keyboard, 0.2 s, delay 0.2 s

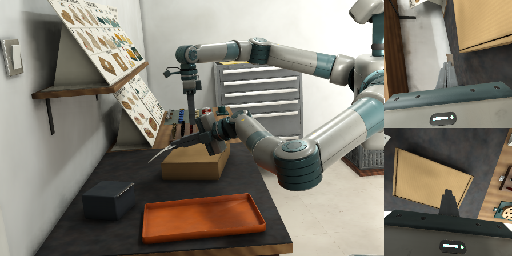R -26 357 1647, 0 100 0, 2 0 100, 0. L -85 377 1391, -84 31 45, 31 95 -6, 0. Base. Camera 519, -2 23 97, 100 8 0

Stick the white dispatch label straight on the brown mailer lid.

L> d25 f2 w37 x1
